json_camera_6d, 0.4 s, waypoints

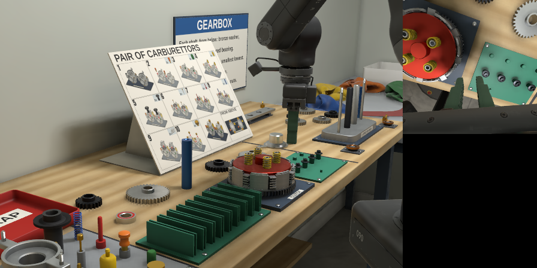R 197 5 1162, -1 97 25, 18 -25 95, 20. Base. Camera 394, 1 -97 -26
{"arm": {"position": [0.197, 0.005, 1.162], "rotation": [-0.984, -0.059, 0.169, 0.179, -0.248, 0.952], "gripper": 0.020}, "base": [0.000, 0.000, 0.000]}

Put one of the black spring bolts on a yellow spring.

{"arm": {"position": [0.219, 0.039, 1.205], "rotation": [-0.912, -0.117, 0.392, 0.409, -0.227, 0.884], "gripper": 0.020}, "base": [0.000, 0.000, 0.000]}
